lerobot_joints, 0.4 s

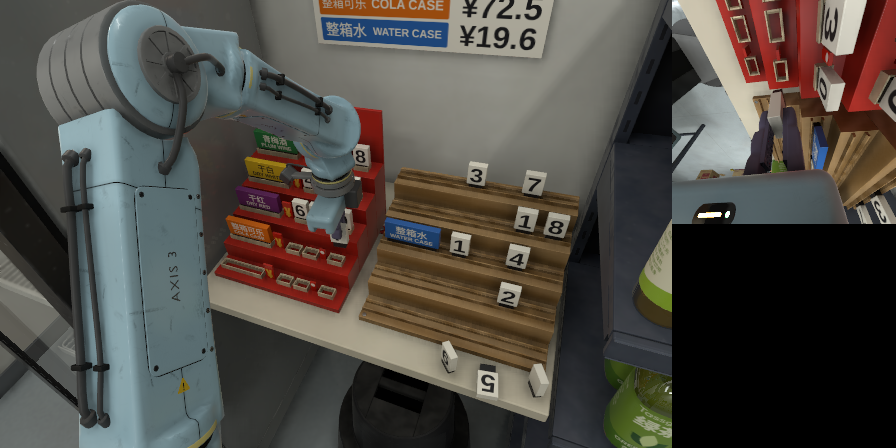R joints -31 38 -29 101 9 55 60, 566 98 145, -1 -1 -100, 99 11 -1, 11. Torso joints 576. Base. Camera 78 -176 678, 63 36 -69, 41 -91 -11
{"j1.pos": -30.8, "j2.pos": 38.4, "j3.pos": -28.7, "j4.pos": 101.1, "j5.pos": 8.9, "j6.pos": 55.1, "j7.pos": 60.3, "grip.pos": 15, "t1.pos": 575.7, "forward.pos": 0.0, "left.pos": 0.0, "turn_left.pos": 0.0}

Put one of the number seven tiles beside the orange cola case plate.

{"j1.pos": -39.8, "j2.pos": 43.4, "j3.pos": -29.7, "j4.pos": 96.3, "j5.pos": 11.8, "j6.pos": 56.0, "j7.pos": 73.2, "grip.pos": 10, "t1.pos": 575.8, "forward.pos": 0.0, "left.pos": 0.0, "turn_left.pos": 0.0}
